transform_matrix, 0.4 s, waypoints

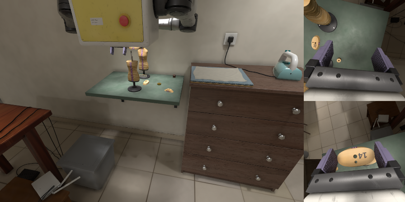R 334 68 1154, -76 8 -64, 11 99 -1, 88. L 449 253 1069, -51 0 -86, -1 100 0, 94. Base. Camera -642 -304 1340, 83 23 -51, 25 -97 -3
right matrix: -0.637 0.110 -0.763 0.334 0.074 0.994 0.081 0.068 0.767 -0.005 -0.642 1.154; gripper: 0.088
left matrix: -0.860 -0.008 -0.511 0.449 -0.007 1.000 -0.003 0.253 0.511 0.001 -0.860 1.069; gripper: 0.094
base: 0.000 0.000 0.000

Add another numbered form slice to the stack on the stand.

right matrix: -0.642 -0.002 -0.767 0.345 0.002 1.000 -0.004 0.101 0.767 -0.005 -0.642 1.145; gripper: 0.082
left matrix: -0.860 -0.008 -0.511 0.449 -0.007 1.000 -0.004 0.253 0.511 0.000 -0.860 1.069
